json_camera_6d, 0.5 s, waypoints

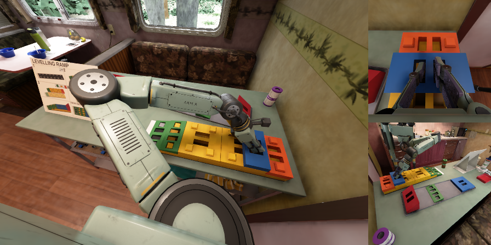R 302 96 511, 65 60 46, -24 74 -62, 23. Base. Head 14 50. Camera 543, 0 -64 -77
{"arm": {"position": [0.302, 0.096, 0.511], "rotation": [0.720, -0.294, -0.628, -0.241, 0.743, -0.624], "gripper": 0.023}, "base": [0.000, 0.000, 0.000], "head": [0.243, 0.873]}

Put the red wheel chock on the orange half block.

{"arm": {"position": [0.302, 0.091, 0.504], "rotation": [0.720, -0.294, -0.629, -0.240, 0.744, -0.624], "gripper": 0.032}, "base": [0.000, 0.000, 0.000], "head": [0.242, 0.873]}
